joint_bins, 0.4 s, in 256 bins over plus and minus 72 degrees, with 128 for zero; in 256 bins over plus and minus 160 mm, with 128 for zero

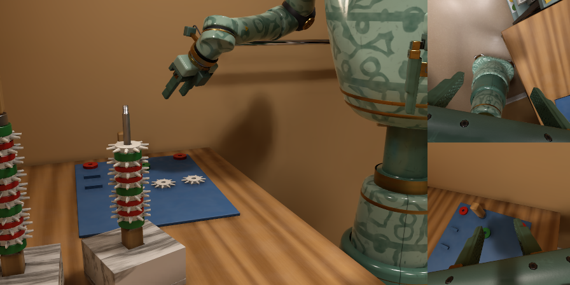R joints -58 3 44 134 142 102 60, -44 -558 210, -30 -64 -71, -91 42 0, 49. L joints 94 12 -108 106 111 -86 119, 349 4 282, 0 0 -100, -1 -100 0, 110. Torso joints 498. Base. Camera 977 -145 393, -92 -28 -28, -29 96 1

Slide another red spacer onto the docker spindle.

152 114 142 99 124 110 127 114 128 128 128 128 128 128 128 255 127 128 128 128
